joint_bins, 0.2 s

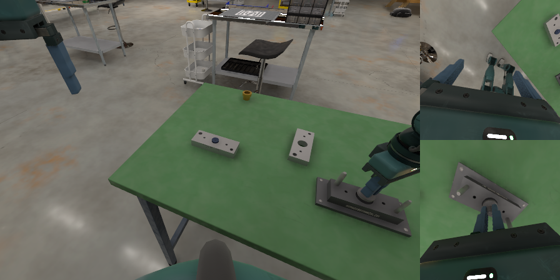R joints 105 79 -113 115 -91 81 16, 382 -371 946, 1 1 -100, -34 94 0, 11. L joints 131 59 -101 104 -62 109 -120, 385 285 1198, -1 0 -100, 20 -98 0, 110. Torso joints 412. Base. Head 1 43. Camera 113 2 1346, 74 2 -68, 2 -100 0

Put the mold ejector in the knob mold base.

126 127 127 127 126 125 128 1 128 128 128 128 128 128 128 255 128 128 128 128 128 128
